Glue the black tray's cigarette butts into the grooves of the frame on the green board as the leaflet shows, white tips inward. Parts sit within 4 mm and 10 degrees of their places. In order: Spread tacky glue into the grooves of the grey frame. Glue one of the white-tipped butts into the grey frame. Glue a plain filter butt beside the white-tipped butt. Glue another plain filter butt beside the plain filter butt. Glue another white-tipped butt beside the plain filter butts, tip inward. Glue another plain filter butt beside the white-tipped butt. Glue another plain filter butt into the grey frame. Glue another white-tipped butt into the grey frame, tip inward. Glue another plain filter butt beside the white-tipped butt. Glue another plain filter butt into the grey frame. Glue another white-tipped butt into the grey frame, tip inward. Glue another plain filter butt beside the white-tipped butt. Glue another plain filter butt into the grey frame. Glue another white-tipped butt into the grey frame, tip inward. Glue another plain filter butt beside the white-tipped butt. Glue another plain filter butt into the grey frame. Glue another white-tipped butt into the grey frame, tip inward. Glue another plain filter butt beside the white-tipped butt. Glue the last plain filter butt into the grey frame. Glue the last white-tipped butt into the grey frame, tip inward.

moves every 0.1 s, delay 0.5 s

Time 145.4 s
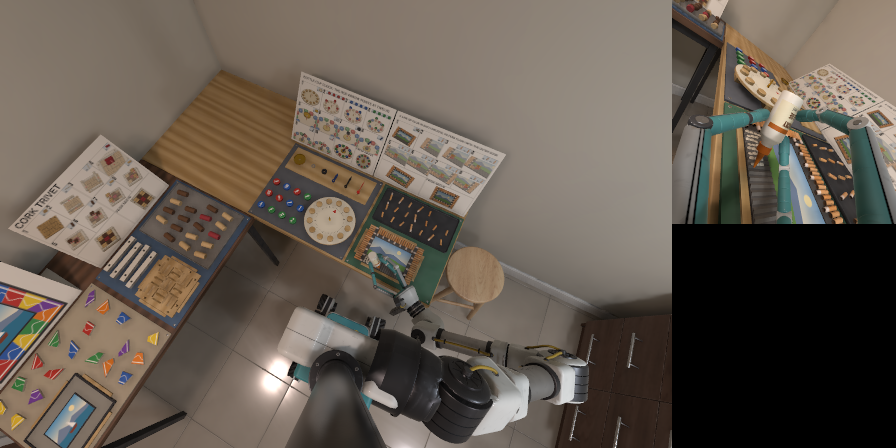C569 R538776323444510582581483557037t500472699i520512699m480512699e632700233

R507501502
R502503496
R496502490
R491500484
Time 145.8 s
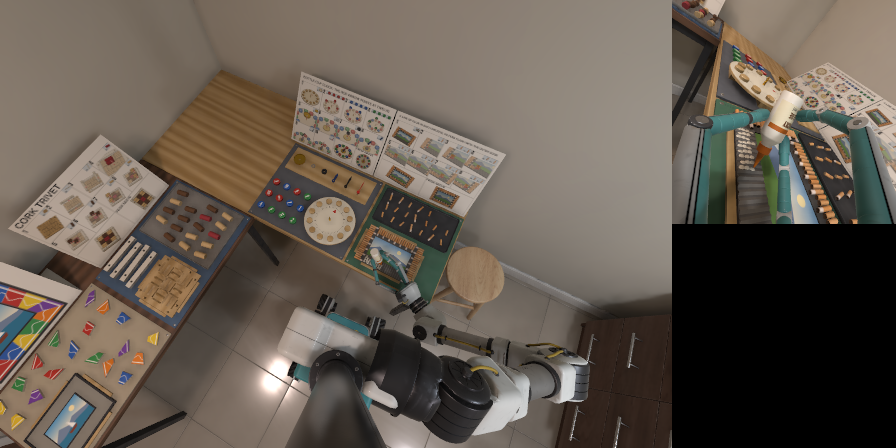C569 R540775326444510582581483557037t500472699i520512699m480512699e632700234

R489498482e500500494
R493496486
R498494491
R502497495
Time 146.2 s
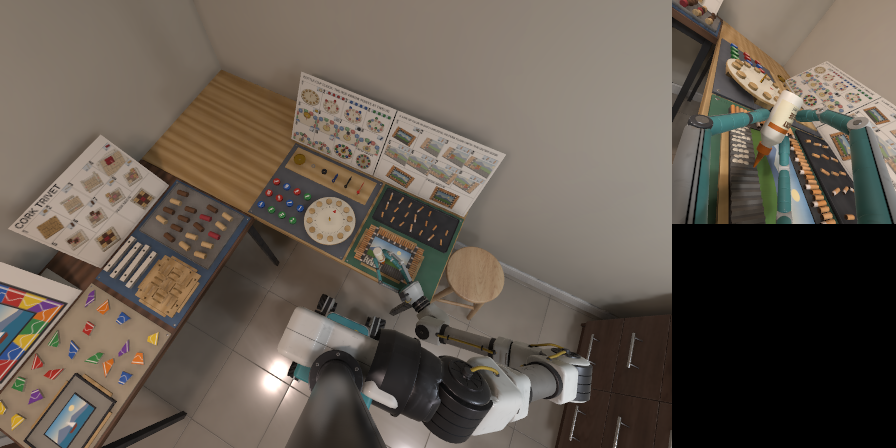C569 R542776327444510582581483557037t500472699i520512699m480512699e633699234

R504501497
R505502501
R505501506
R505500510
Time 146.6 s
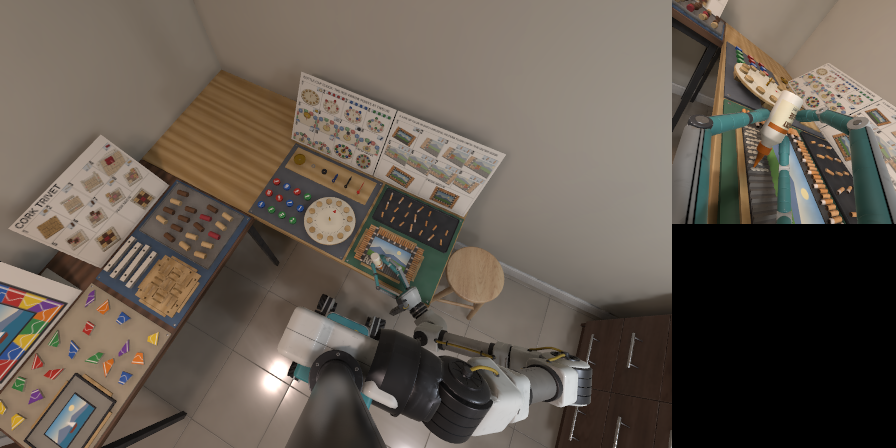C569 R540776322444510582581483557037t500472699i520512699m480512699e633699232

R505499511
R505496507
R504494502
R503494499
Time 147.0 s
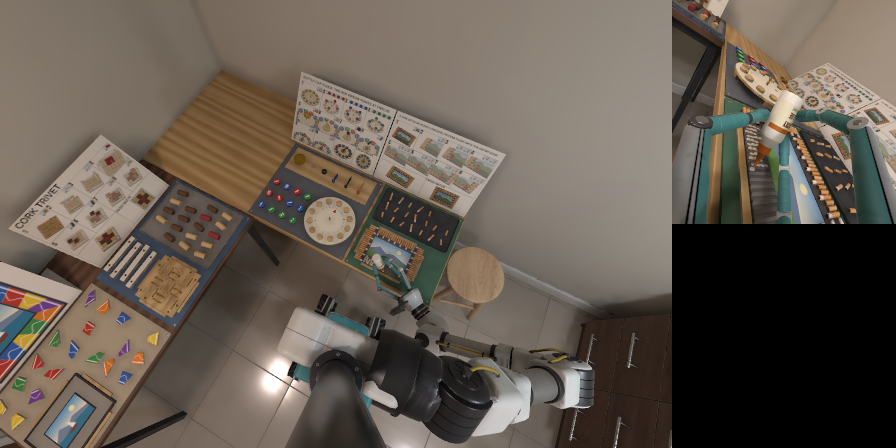C569 R541776321444510582581483557037t500472699i520512699m480512699e633699232

hold
hold
hold
hold
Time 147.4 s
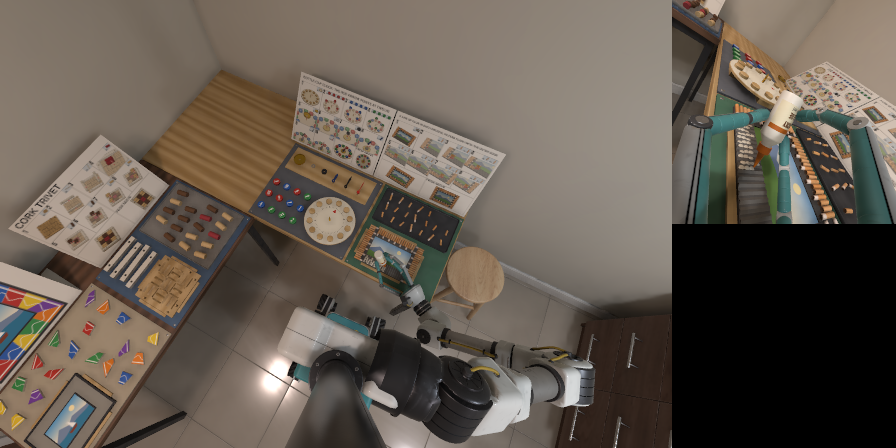C569 R543775324444510582581483557037t500472699i520512699m480512699e633698232

hold
R498499499
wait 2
R499501498
R500504497
R499504493
R497502491
R495500489
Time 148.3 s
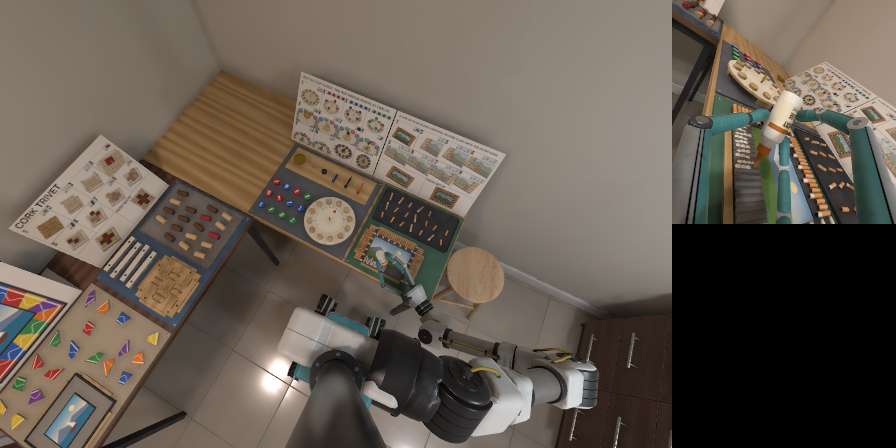C569 R544775324444510582581483557037t500472699i520512699m480512699e634697232

R494498489
R496496491
R500494493
R502497495
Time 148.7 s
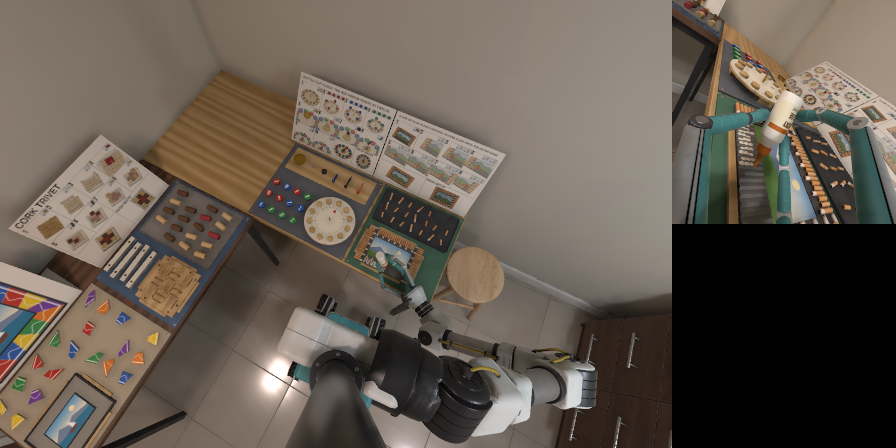C569 R544776323444510582581483557037t500472699i520512699m480512699e634697231

R504501497
R506503504e501498505
R507502510
R508500516
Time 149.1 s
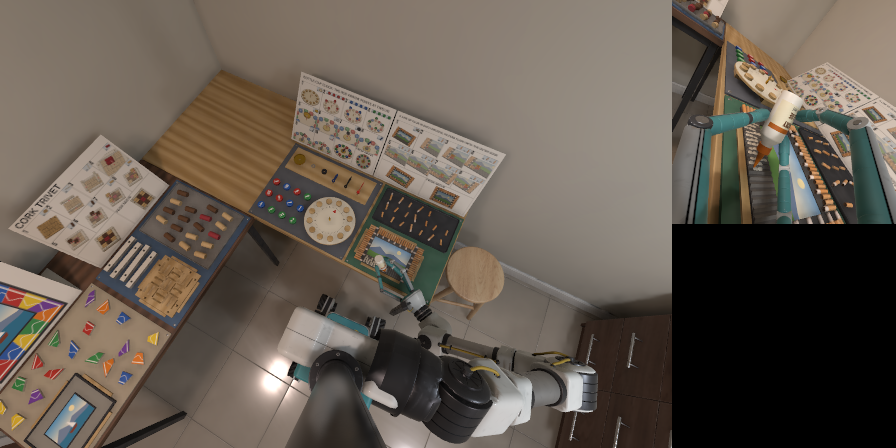C569 R543775320444510582581483557037t500472699i520512699m480512699e634698230

R508499516
R506496509
R503494500
R502496494
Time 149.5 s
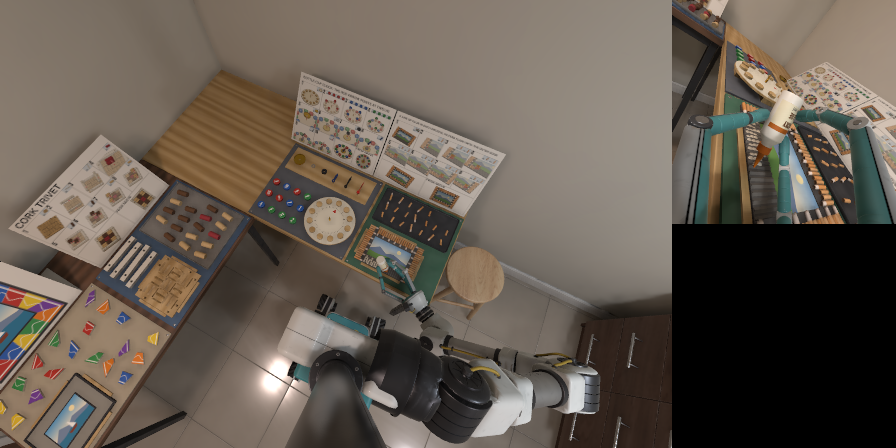C569 R545776320444510582581483557037t500472699i520512699m480512699e634697229

R501501491
R498503489
R495502488
R493500488
